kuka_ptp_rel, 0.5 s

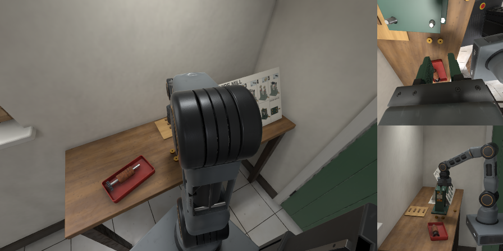R joints 34 -2 123 0 59 60, 333 -186 963, -1 0 -100, -100 6 0, 34. Torso joints 414. Base. Head -45 46. Camera -4 109 1443, 49 -49 -72, -71 -70 0

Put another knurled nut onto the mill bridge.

PTP_REL {A1 -4.61, A2 7.85, A3 7.95, A4 -0.59, A5 -15.80, A6 -42.79}
